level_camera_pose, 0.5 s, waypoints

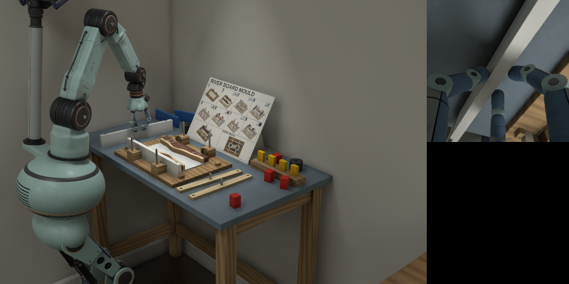R -348 874 2356, 0 100 0, 58 0 -82, 29, tips 0 -22 146, 20 11 147, -20 11 147. Base. Camera 931, 0 37 93, 100 0 0
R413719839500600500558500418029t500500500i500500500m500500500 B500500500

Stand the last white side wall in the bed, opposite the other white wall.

R413720839500600500558500418003t500528484i468481477m532481477
